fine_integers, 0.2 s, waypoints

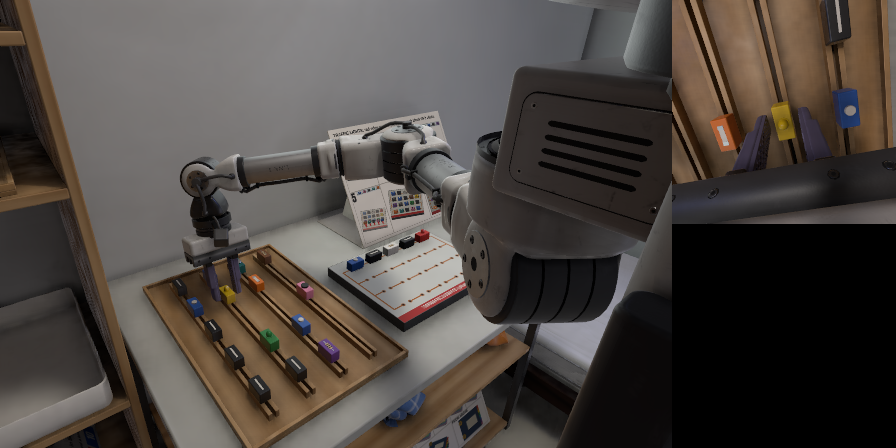R 747 96 38, -20 0 -98, -1 100 0, 32. Base. Camera 96 345 522, 70 -56 -45, -61 -79 2
74669,9597,3847,138,-29445,3,3181,0,0,0

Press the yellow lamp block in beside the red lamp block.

74671,9594,3855,136,-29451,8,0,-15,-21,-2
